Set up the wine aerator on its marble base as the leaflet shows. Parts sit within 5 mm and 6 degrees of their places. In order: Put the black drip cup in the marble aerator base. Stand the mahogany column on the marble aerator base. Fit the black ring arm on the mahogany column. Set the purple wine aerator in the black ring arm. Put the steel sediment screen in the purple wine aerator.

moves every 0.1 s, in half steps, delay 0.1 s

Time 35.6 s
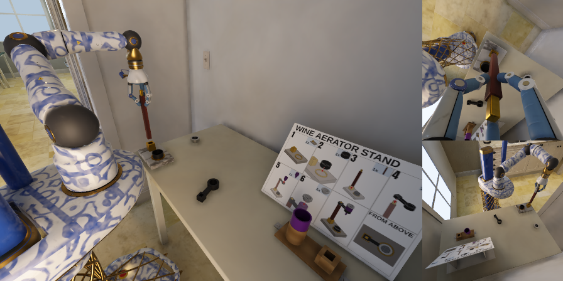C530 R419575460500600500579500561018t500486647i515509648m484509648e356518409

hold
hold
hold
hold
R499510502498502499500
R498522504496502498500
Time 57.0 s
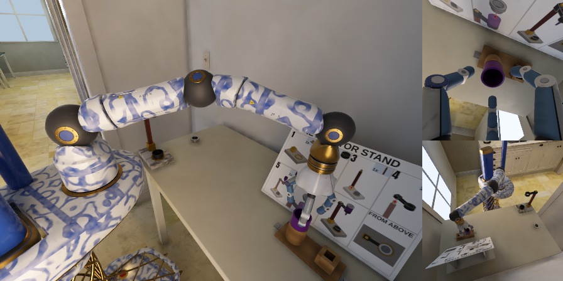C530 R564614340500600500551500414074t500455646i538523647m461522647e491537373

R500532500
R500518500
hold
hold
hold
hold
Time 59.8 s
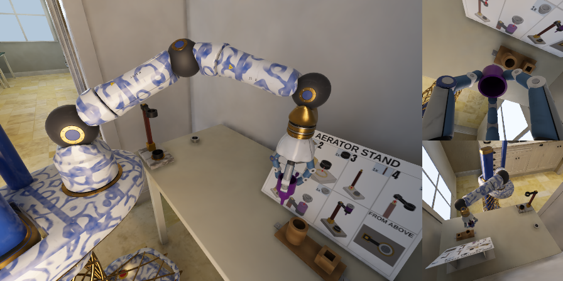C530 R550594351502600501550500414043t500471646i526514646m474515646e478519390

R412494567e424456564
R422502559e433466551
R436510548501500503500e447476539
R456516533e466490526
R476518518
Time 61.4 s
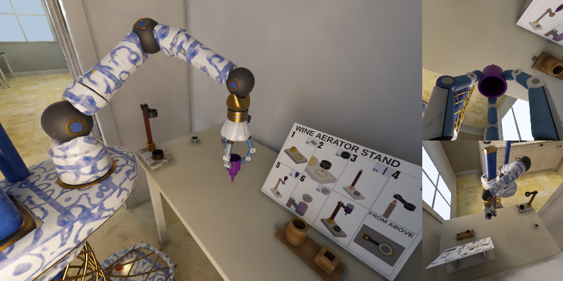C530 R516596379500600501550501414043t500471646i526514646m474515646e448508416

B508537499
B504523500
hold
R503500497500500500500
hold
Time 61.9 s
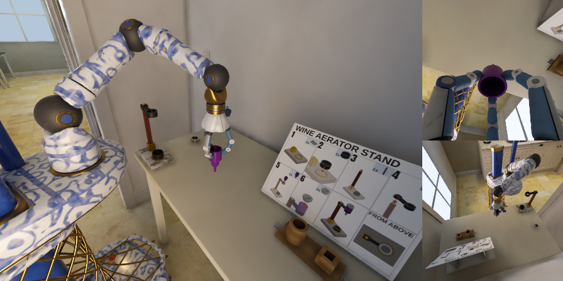C530 R503596390501600501550500414043t500471646i526514646m474515646e435508427

hold
hold
hold
R497484501
R493464506
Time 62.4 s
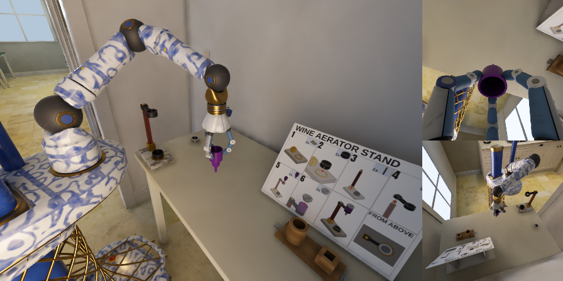C530 R504596389501600501550500414043t500471646i526514646m474515646e435508427

R480444515
R467432524
R449430538e429462511
R436430548e416462516
R429434555e407464515
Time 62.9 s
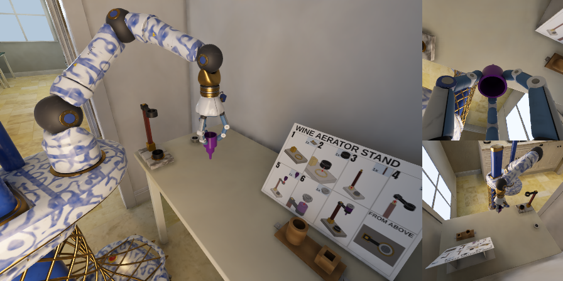C530 R497582394501600501550500414043t500471646i526514646m474515646e424500427

R425440558e403468511
R422448561e401476510
R421450563e401484510
R419452562e401494510
R419456562502500501500e404502509
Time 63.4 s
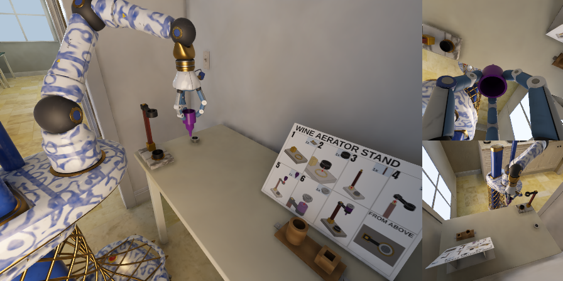C530 R477566410502600501550500414043t500471646i526514646m474514646e398492431

R415458565
R415460567
R416462567
R417464566
R415468565i482489493m518488492
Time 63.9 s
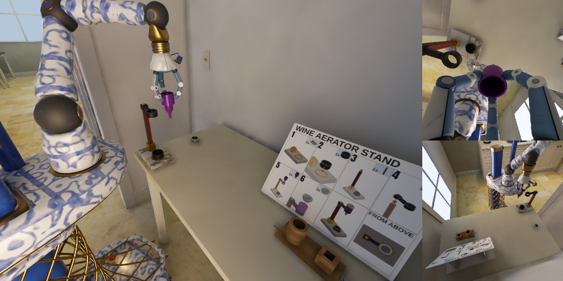C530 R455555426503600501550500414043t500471646i526514646m474514646e373495432

R417474566
R424482560
R437492551
R458504534
R476514520
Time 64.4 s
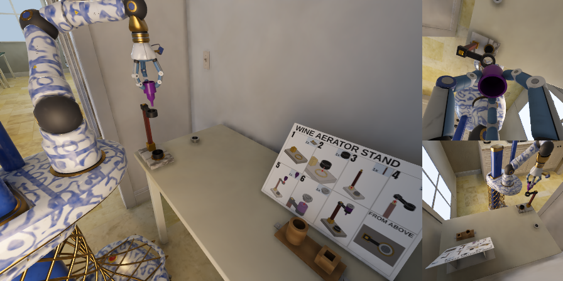C530 R435550442502600501550500414043t500471646i526514646m474514646e354502432

R490512508
hold
hold
hold
hold
hold
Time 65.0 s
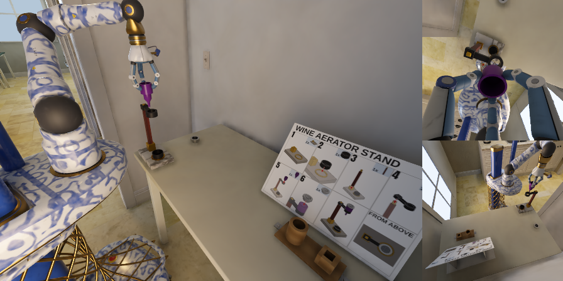C530 R432552444502600501550500414043t500471646i526514646m474514646e352504432

hold
R510508493504500502500
R517520488507500503500
R516532490507500503500
R507540494
R501546498
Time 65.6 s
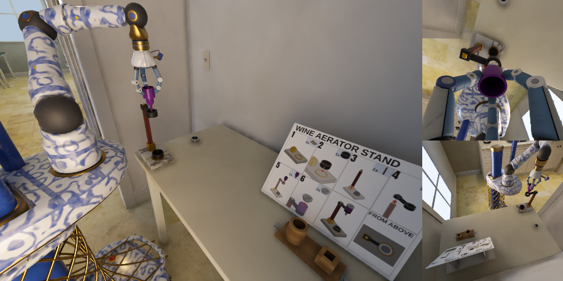C530 R434557443499600505550505414043t500471646i526514646m474514646e354502432

R500548500500500500500e498516514
R500546500
R499542502
R499532502
R500522500t500516494i482490492m517487493
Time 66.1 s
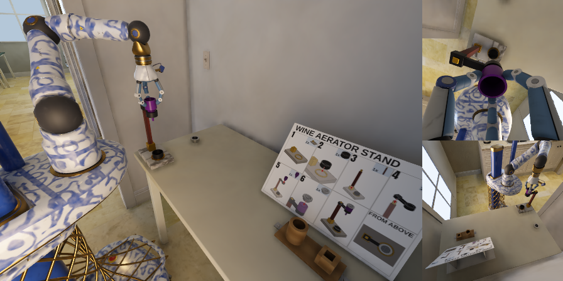C530 R434569443499600505551505414043t500471646i526514646m474514646e354506435

R500510500
hold
R500500500
hold
Rt500512495i487491494m514491494
R500498500t500504499i495497499m505497499
Rt500499500i501500500m499500500
Rt500499500i501501500m499500500
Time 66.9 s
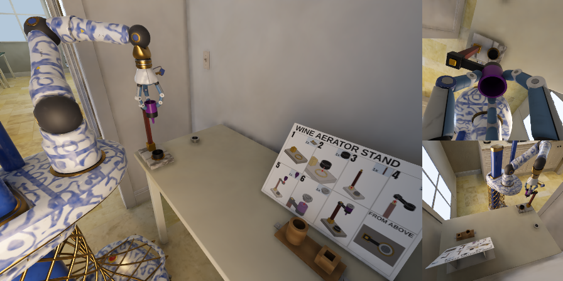C530 R434571443499600505551505414043t500470646i526515646m473514646e353506436

Rt500499500i501501500m499501500
Rt500498500i501501500m498501500
Rt500494500i505503500m495503500
Rt500489500i510506500m491506500
Rt500488500i511506500m490507500
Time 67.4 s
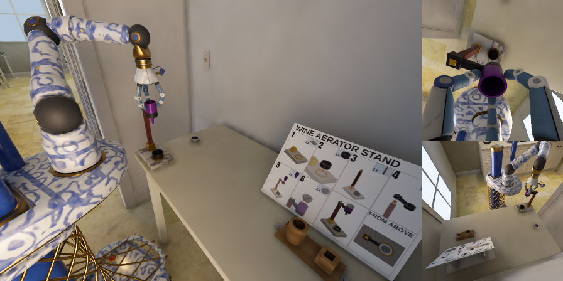C530 R434571443499600506551505414051t500466646i528517647m470516647e353506436

Rm493505500
hold
R500498500i502501500
R500486500
R500470500
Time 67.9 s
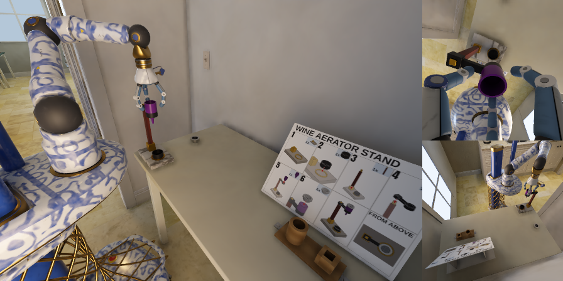C530 R434571443499600506551505414074t500455646i539522647m461523647e353506435

R504452502
R508440502
R523442506
R541452512
R562472524497500501500
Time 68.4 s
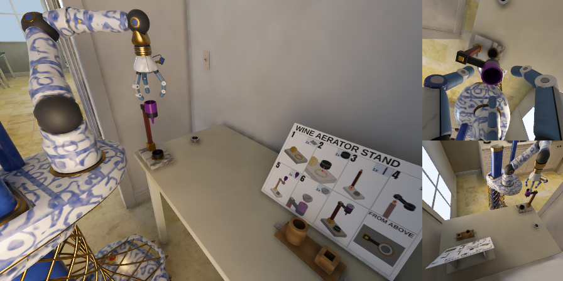C530 R436558444500600506551505414075t500454646i539523647m461523647e356503433

R576494537e574498530
R581520548e577510538
R579542554501500498500e574522540
R570558558499500497500
R560568561
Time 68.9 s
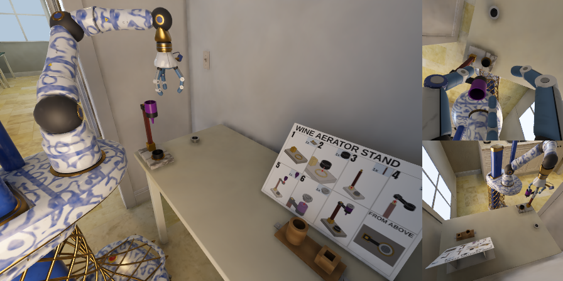C530 R454559453499600504551504414075t500454646i539523647m461523647e375503441

R551576561
R546580558
R540584558501500498500e538556537
R534588560499500497500e532562536
R528590559e530560531
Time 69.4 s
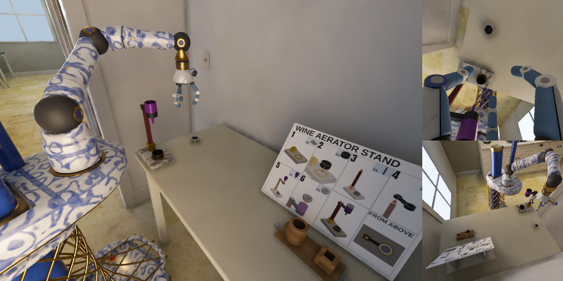C530 R468578469499600502551502414075t500454646i539523647m461523647e389515451

R524592557e528560526
R520594553501500498500e525560522
R516596551e521562521
R511600549
R508600545499500497500
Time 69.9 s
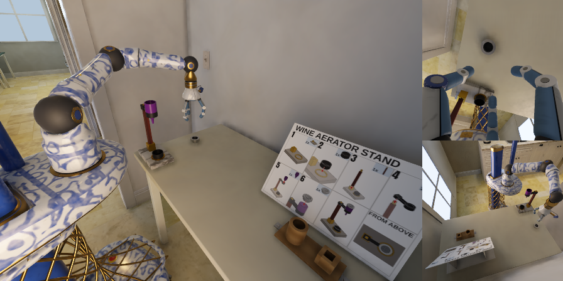C530 R474602484499600501551501414075t500454646i539523647m461523647e397531458

R505592537
R503580528
R501562516e502540505
R501542507
R501524503
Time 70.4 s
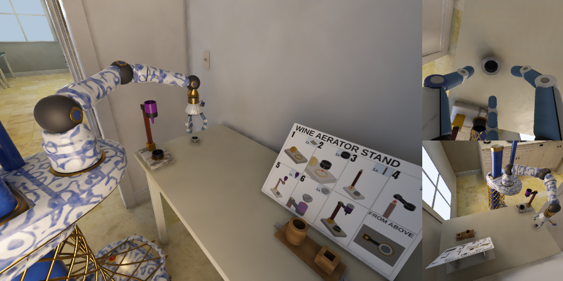C530 R475624492500600500551500414075t500454646i539523647m461523647e402544460

hold
hold
hold
hold
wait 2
R497514501
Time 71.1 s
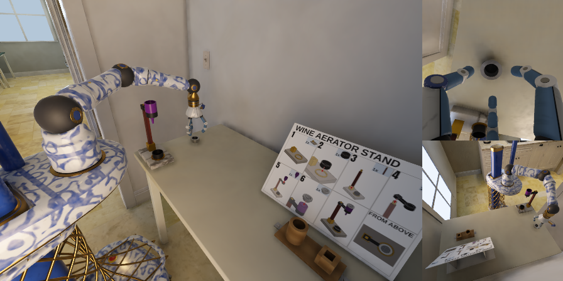C530 R475627492500600500551500414075t500454646i539523647m461523647e402546461

R496532505
R498546505
R499548502
R500540500
R500530500
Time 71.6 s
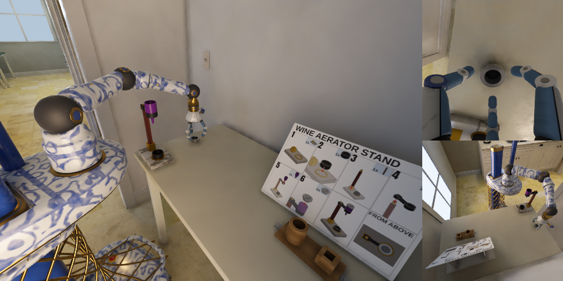C530 R474636493500600500551500414075t500454646i539523647m461523647e403550461

R500516500
hold
hold
Rt500502500i498499500m503499500
Rt500508500i493496500m507496500
R500500500t500512500i490494500m510494500
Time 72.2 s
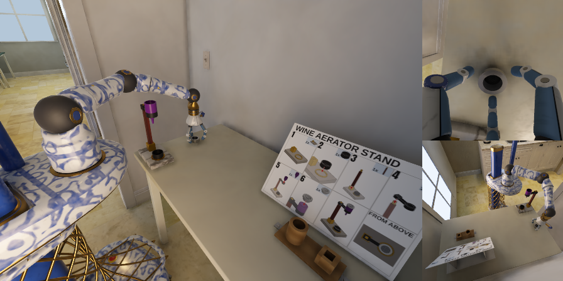C530 R474640493500600500551500414074t500455646i539523647m461523647e404552461

Rt500511500i490494500m511494500
Rt500501500i498499499m502499499
Rt500505499i493496498m507496498
Rt500511497i486492495m514491495
Rt500518495i479488492m521487492
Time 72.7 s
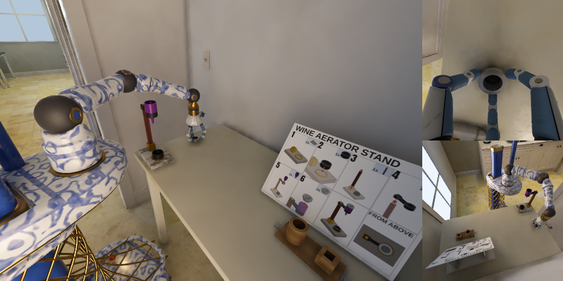C530 R474640493500600500551500414052t500465646i529517646m471517646e404552461

R500496500t500516495
R500482500m519489492e491498500
R498464499
R495440496
R493420490
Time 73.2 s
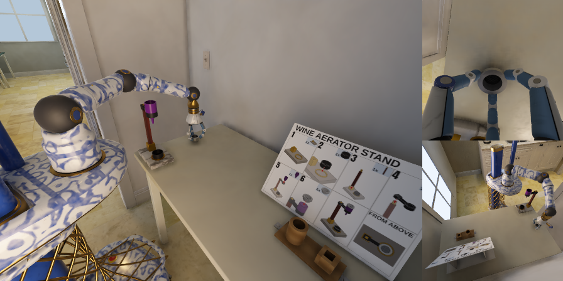C530 R474636493500600500551500414046t500468646i527515645m473516646e403551461

R489404486502500501500
R483394479e473438492
R478392472e466438489
R475394469499500502500e465436484
R472396465e464436482
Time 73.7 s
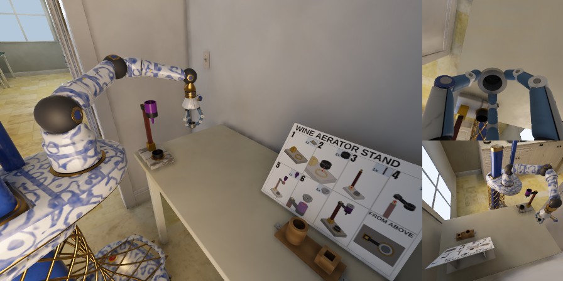C530 R471612489500600502551501414046t500468646i527515645m473516646e396535459

R470398460501500503500e462438478
R465402456e461440475
R463402452e459438470
R459406450499500502500e458442467
R458410448e458446463
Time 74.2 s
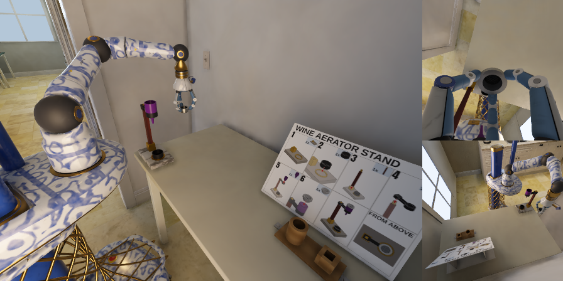C530 R463585478500600503551503414046t500468646i527515645m473516646e385518453

R456412442499500502500e455448460
R451416438e454450457
R448422435501500503500e450452455
R446428431e449458453
R443438428e445466453
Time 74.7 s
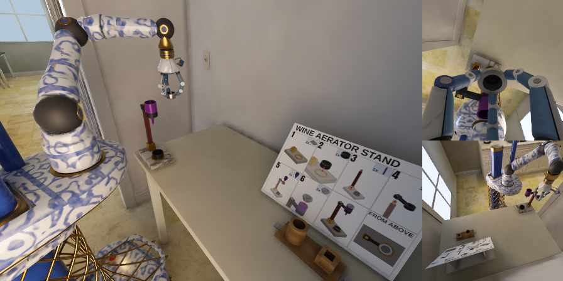C530 R451563463499600505551504414046t500468646i527515645m473516646e372505442

R440450424e443474452
R444472430499500502500e446486460
R452492441
R468510459
R484518477
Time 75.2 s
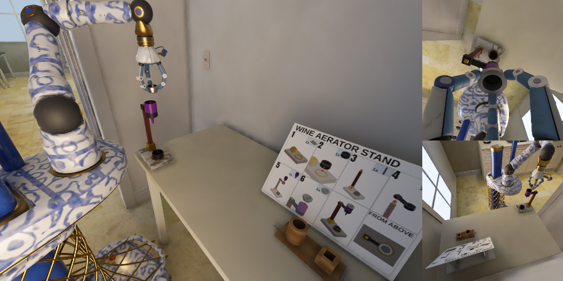C530 R436552445499600506551506414046t500468646i527515645m473516646e358499430

R495514491
hold
R498500499499500502500
hold
hold
